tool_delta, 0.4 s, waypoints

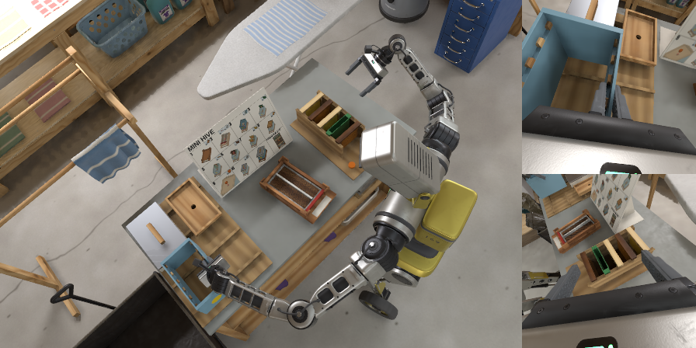R 151 1412 1040, -73 62 -30, -38 0 93, 110. L -456 1530 375, -47 71 53, 74 -1 67, 12. Base. Camera 2486, -15 89 42, 99 16 0

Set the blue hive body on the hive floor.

R500500500 L525644490503500498488
